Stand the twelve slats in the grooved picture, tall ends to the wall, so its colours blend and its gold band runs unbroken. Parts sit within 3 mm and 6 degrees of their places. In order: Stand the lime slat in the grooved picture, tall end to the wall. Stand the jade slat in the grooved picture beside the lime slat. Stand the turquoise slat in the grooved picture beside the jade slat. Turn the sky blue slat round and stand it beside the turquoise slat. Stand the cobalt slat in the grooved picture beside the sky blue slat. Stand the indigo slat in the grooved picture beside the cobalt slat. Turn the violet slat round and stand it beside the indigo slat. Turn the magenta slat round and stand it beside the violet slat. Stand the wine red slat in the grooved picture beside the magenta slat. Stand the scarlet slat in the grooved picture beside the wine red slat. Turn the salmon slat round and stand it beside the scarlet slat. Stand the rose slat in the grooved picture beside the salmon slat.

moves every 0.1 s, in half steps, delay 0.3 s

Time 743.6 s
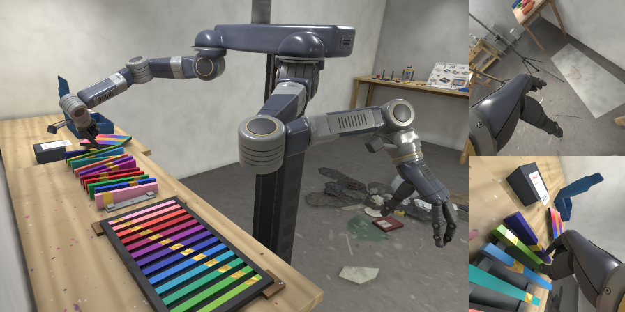C523 R357615538534590528437500578008t515531624i515563625m506544575r490540566l478539559e403542561 L595597386494600501440496580096t515512623i521394624m504394625r487393622l472396602e512555391

R496528498
R500530500
R502522501
R502510501
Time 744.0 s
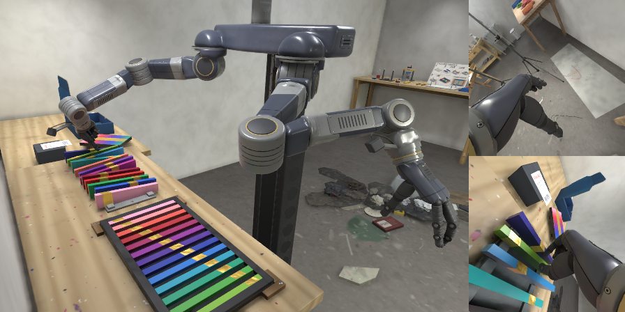C523 R356619538534590528437500578008t515531624i515563625m506544575r490540566l478539559e402544559 L595597386494600501440496580096t515512623i521394624m504394625r487393622l472396602e512555391

hold
R502500501
hold
hold
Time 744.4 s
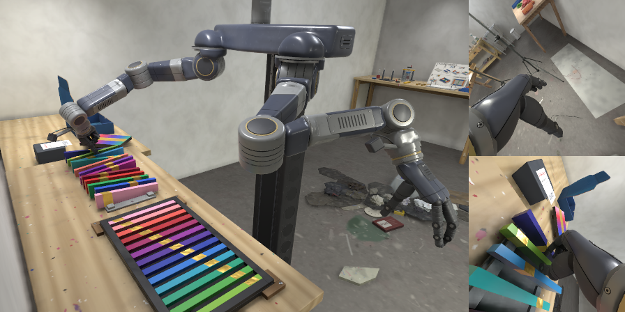C523 R356622538534590528437500578008t515531624i515563625m506544575r490540566l478539559e403546559 L595597386494600501440496580096t515512623i521394624m504394625r487393622l472396602e512555391

Rt500504500i500498500
Rt500505500i500497500
hold
Rt500504500i500497500
Rt500502500i500499500
Rt501506498i501494498m500500498r500500499l500500499
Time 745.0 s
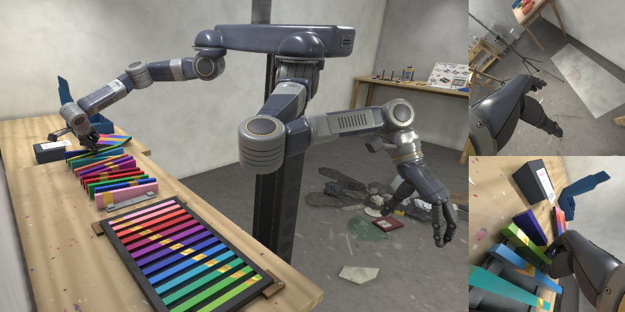C523 R356622538534590528437500578004t515534624i515561625m506544575r490540566l478539559e403546558 L595597386494600501440496580096t515512623i521394624m504394625r487393622l472396602e512555391

Rt501510497i501490497m500500497r500500497l501500497
Rt501510496m500500497
R502496501t501511497i502490497m500500497r500500497
R502488501i502490497m500500497r500500497l501501498
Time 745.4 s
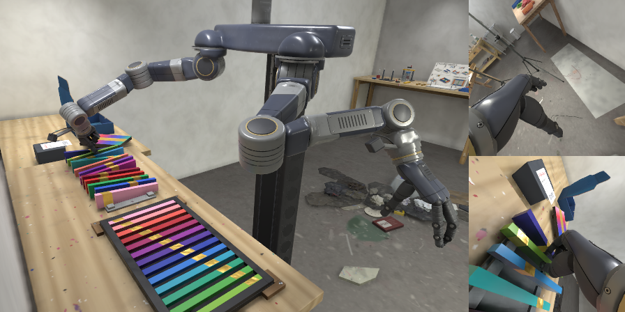C523 R356622538534590528437500578002t515535624i516560625m506544574r490540565l478539559e403546558 L595597386494600501440496580096t515512623i521394624m504394625r487393622l472396602e512555391

R502472501m500500497l501501498
R502446501m500500497r500500497l500500498e498468508
R504426500i501489496m500500497r500500497l500500498e497454510
R508434493500496500500
